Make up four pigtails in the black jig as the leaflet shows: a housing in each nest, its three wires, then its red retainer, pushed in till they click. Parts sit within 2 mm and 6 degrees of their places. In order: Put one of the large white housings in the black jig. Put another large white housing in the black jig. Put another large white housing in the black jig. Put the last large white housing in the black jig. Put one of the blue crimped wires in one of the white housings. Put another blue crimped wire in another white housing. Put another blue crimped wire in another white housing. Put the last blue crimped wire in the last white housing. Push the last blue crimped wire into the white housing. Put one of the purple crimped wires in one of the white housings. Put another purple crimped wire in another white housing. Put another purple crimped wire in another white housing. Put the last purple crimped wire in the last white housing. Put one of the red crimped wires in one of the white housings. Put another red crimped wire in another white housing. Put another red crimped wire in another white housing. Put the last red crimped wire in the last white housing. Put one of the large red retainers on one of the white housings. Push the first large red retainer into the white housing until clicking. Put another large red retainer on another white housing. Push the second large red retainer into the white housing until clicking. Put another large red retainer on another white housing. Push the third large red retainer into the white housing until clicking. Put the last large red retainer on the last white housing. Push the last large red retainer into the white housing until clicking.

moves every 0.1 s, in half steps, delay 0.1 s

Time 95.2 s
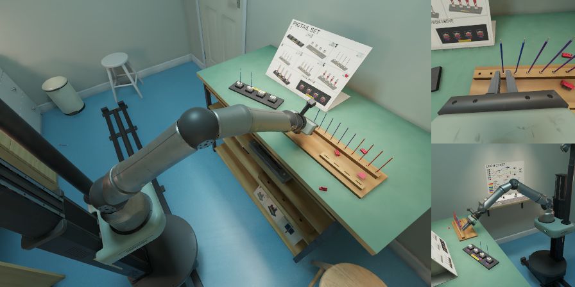C550 R594659406567556548558500419012e487585334

hold
hold
hold
R498500502
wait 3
R505502505
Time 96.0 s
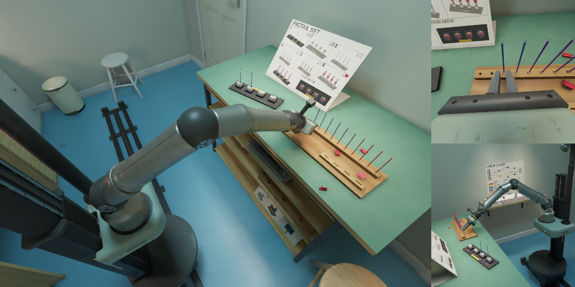C550 R594659406567556548558500419012e487585334

R512502510502500498500
R513504511
R510500508
R505500505
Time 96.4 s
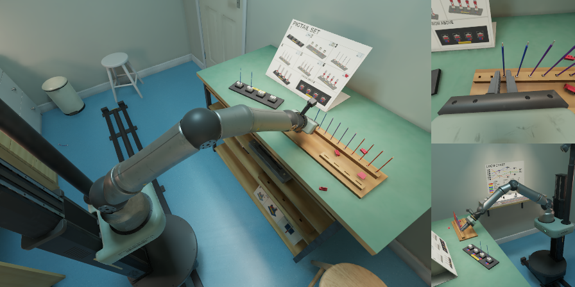C550 R596660408568555549558500419012e488587336

hold
hold
R500500500500500500488
hold
hold
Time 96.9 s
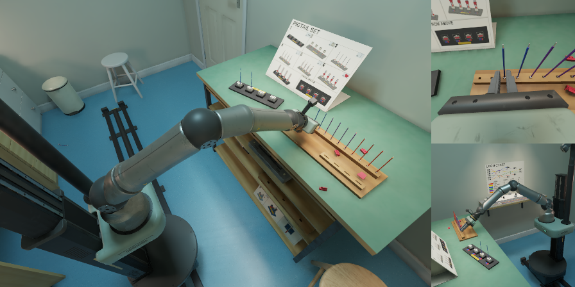C550 R596660408568555548558500419002e488587336

hold
hold
hold
R500498500
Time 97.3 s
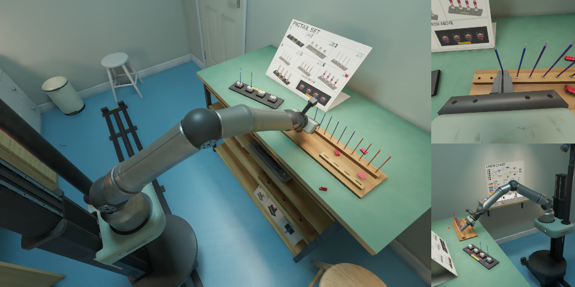C550 R596660408568555548558500419002e488587336

R500490500
R500478500
R500474500
R496474501
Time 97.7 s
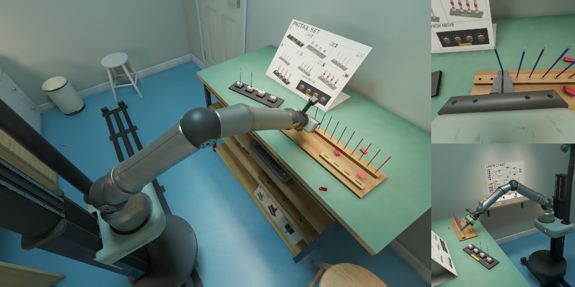C550 R596657408568555549558500419002e487586336

R485474507
R471474519
R455482545498500500500
R440496569
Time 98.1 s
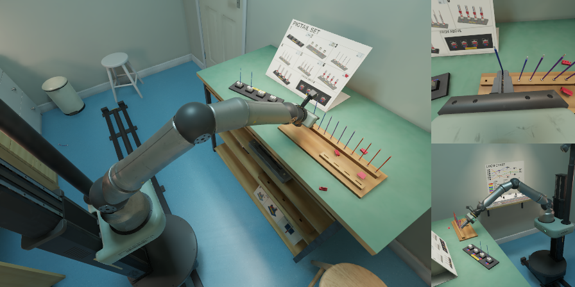C550 R592651411568555548558500419002e482580340

R434500580
R434500580
R433500583
R433500583498502502500
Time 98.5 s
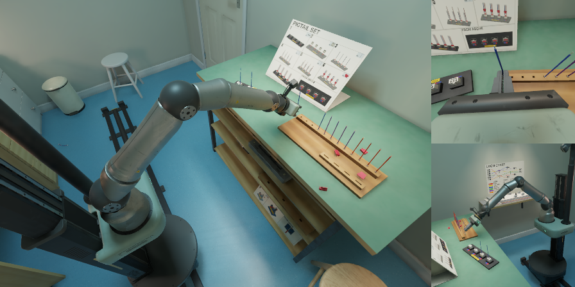C550 R577651429568556548558500419002e471576357

R432500581
R432500581
R432500581
R433502583
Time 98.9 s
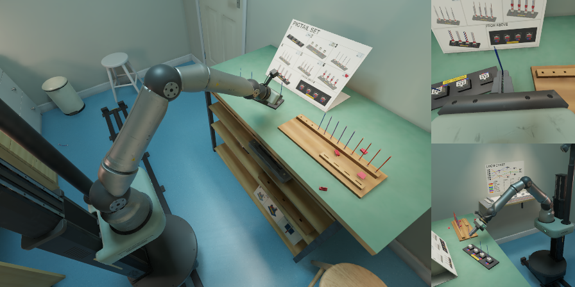C550 R562651447567557548558500418002e457576374

R435502582
R439502577
R466506559
R497510540
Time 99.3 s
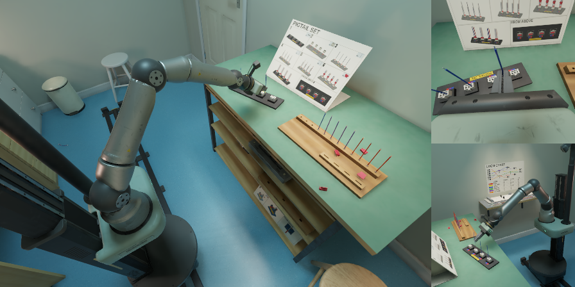C550 R549652465567557548558500418002e445581387

R506510519500498500500
hold
hold
hold
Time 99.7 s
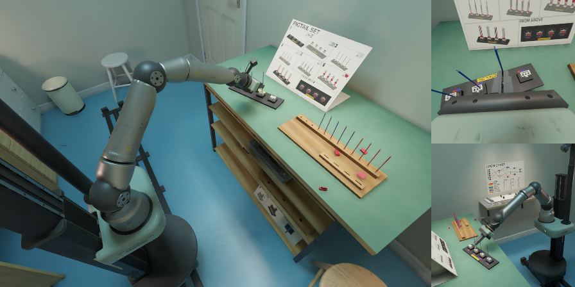C550 R549653468567557548558500419002e446583388

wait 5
R502500500
R503502497
R503506497
R502508500
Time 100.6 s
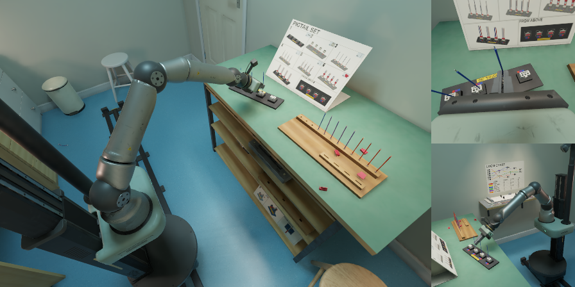C550 R550653468567557548558500419002e447583388

R500510502
R500510500
R500506500
hold
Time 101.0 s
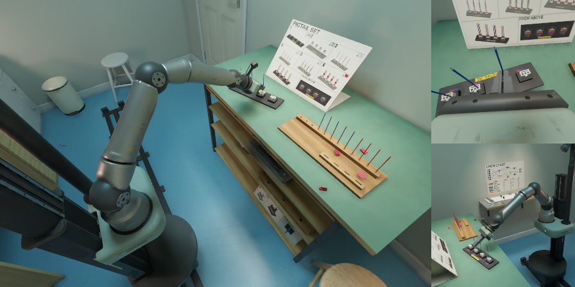C550 R550656468567557548558500419002e447584388

hold
R500508500
R500516500
R500522500
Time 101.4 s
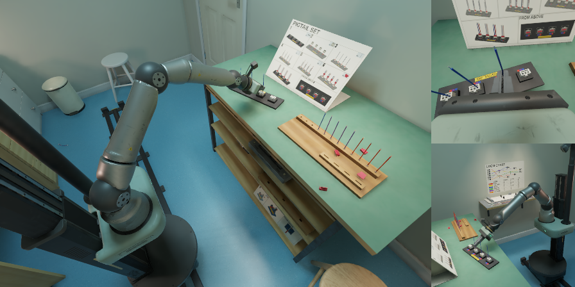C550 R550657468567557548558500419002e447584389

R500522500
R500520500
R500520500
R500510500
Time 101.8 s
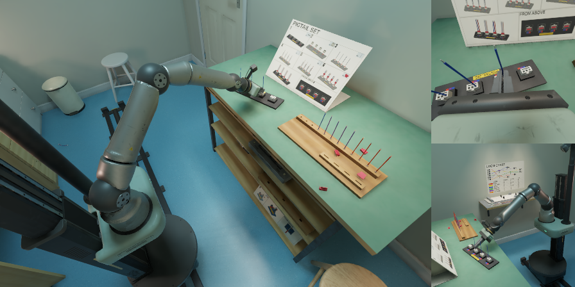C550 R550659468568555549558500419002e447585389

R500498500
R500496500
hold
hold
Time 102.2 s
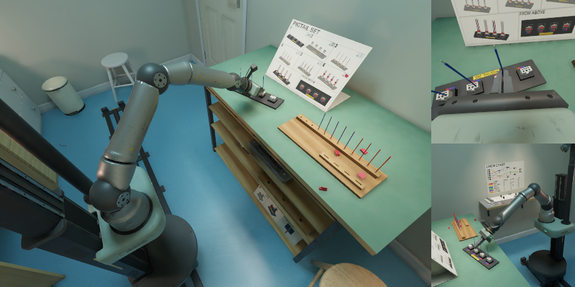C550 R550659468567557548558500419002e447585389

R500498500
hold
hold
hold
R500510500
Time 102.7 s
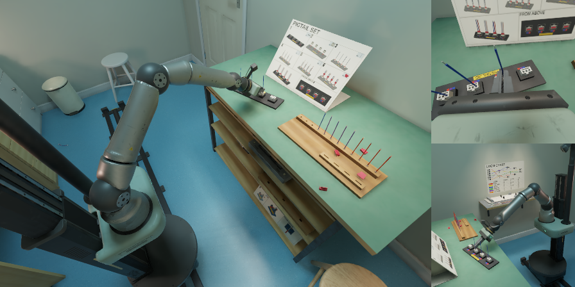C550 R550658468567557548558500419002e447585389

R500518500
R500522500
R500528500
R500522500
